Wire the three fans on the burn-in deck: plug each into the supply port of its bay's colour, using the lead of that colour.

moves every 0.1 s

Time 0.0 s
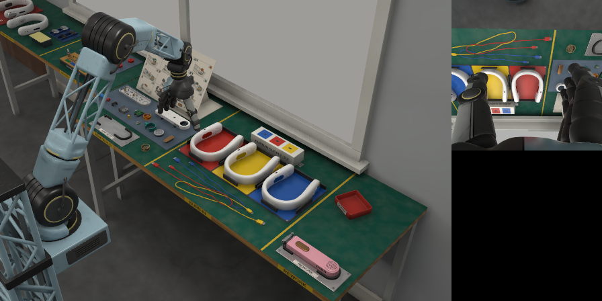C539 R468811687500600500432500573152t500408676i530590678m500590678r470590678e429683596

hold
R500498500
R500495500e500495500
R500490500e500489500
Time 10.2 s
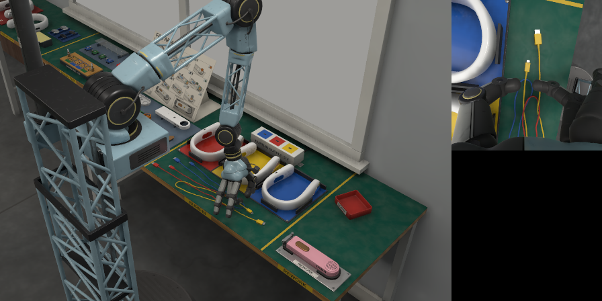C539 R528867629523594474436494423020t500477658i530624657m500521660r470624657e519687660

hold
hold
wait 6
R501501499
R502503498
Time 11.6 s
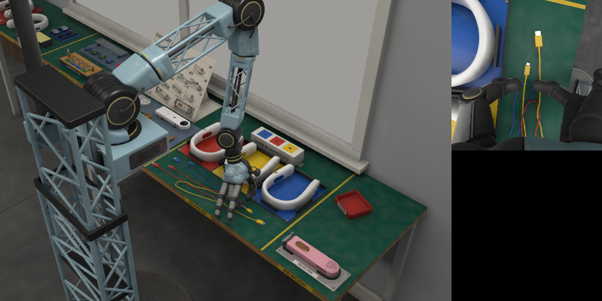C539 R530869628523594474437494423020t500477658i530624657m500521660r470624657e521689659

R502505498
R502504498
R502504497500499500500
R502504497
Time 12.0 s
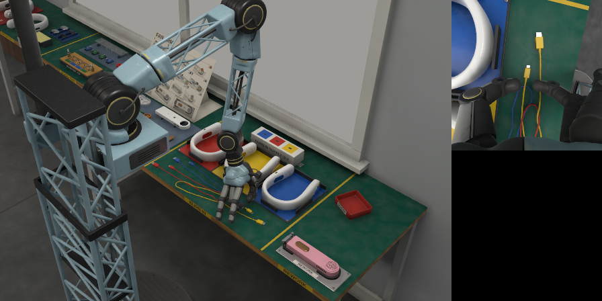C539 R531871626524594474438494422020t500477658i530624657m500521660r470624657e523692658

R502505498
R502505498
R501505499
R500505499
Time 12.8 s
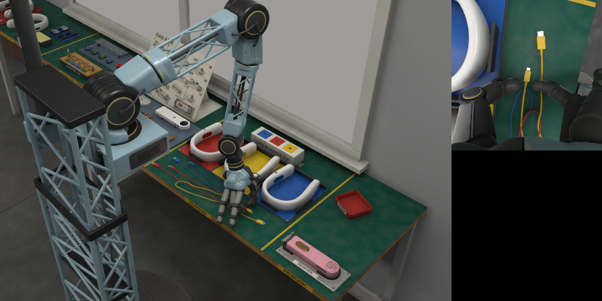C539 R531875626524594474438494422020t500477658i530624657m500521660r470624657e525696657

R499503500
R499504500
R499504500
R499503500
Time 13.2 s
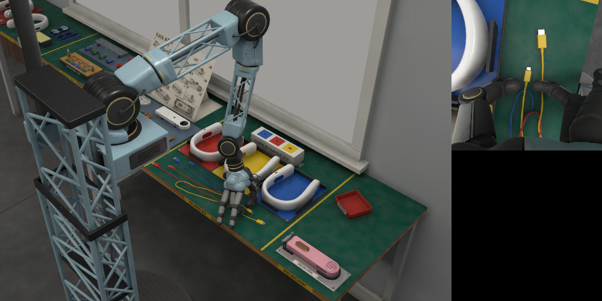C539 R531876626524594475438495422020t500478657i530624657m500521660r470624657e526697657

R500499500
Rt500499501
R500500499
hold
hold
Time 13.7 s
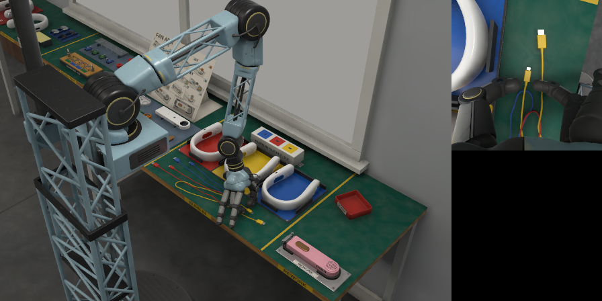C539 R531876626524594474438494422020t500477657i530624657m500521660r470624657e526697657

hold
Rt500503500m500497500
R499500499t500505500m500495500
hold
Rt500504500m500495500
Rt500503500m500495500
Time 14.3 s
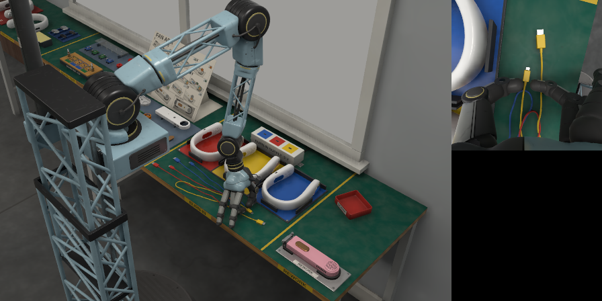C539 R531876626524594474438494422011t500482658i530624657m500516660r470624657e526697657

Rt500503500m500495500
Rt500503500m500495500
Rt500504500m500495500
Rt500500499i500500501m500498499r500500501
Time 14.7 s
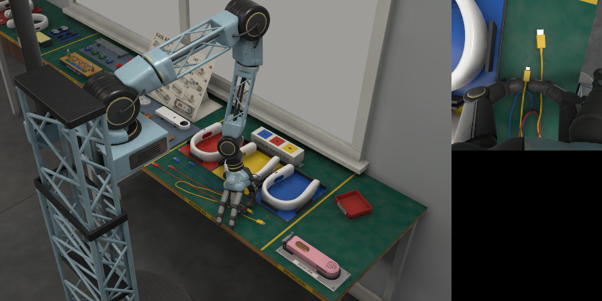C539 R531876626524594474438494422005t500484658i530624657m500512661r470624657e526697657

Rt500502498i500498503m500496497r500498503
R500501500i500493506m500495496r500493506
Rt500504498m500494497
Ri500491507r500491507
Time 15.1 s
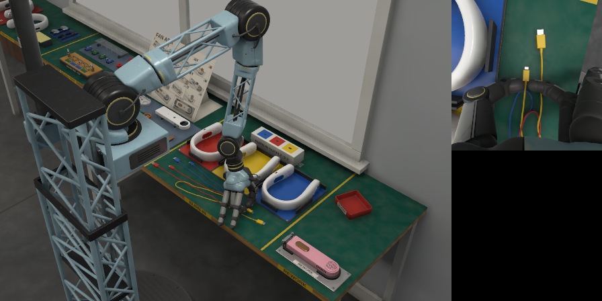C539 R531876626524594474438494422005t500483658i530616664m500511660r470616664e526697657

Ri500496503r500496503
R500498500t500505498m500492496
R501495501t500508496i500501499m500488493r500497502
R501492501i500501500m500487493r500496503
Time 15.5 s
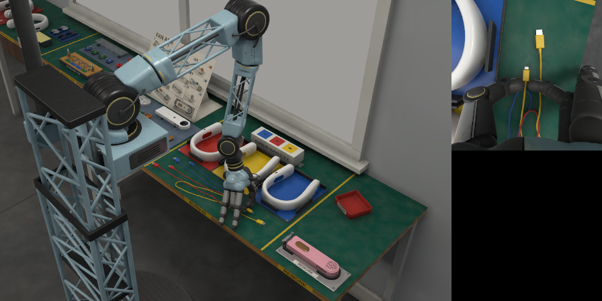C539 R531875625523594474438494422004t500483658i530609670m500511660r470613667e525696657

R501491501t500509495i500500499r500496502
R500487501i500500499r500498501
R500481502501500501500i500496502
R498476510502500503500i500492505
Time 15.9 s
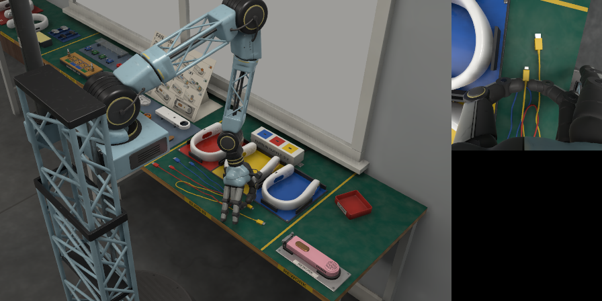C539 R531869626523594475438494422004t500484658i530607670m500511660r470604673e523690656

R496473523505501505500
R494474536507502508500
R493479543509503510500
R493483548510503511500
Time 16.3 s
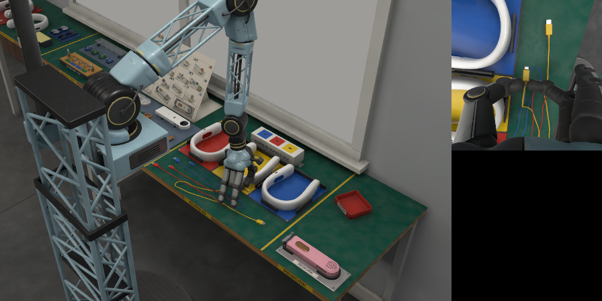C539 R528859640513598484437496423004t500484658i530600675m500511660r470603673e515676658

R493486549510503512500
R492487550510503512500
R492488551510503512500
R492490550510503513500
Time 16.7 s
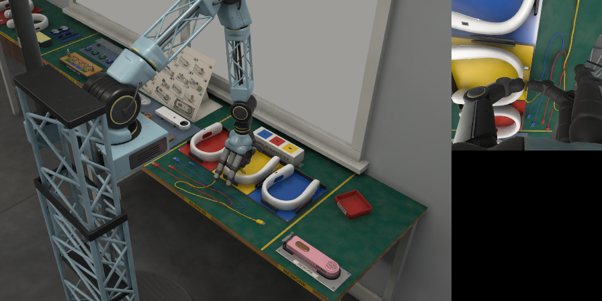C539 R524853662495600498434496425004t500484658i530600675m500511660r470603673e506670664

R492491550510503513500e500499499
R492491550510503512500e506502495
R492492550511503512500e508505496
R492494551511503513500e511510497
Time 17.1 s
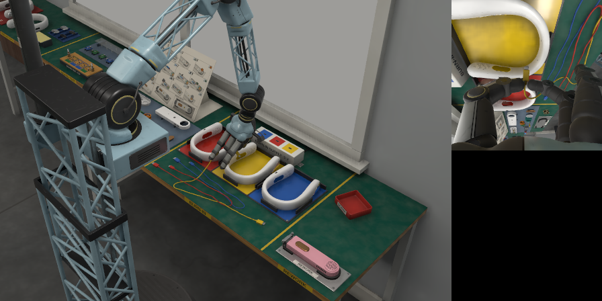C539 R520849684478597513431494427004t500484658i530600675m500511661r470603673e505671665

R492497551510503513500e514516496
R494503546509503512500e517521497
R495512538508502510500e519527498
R496518525506502507500e518528499
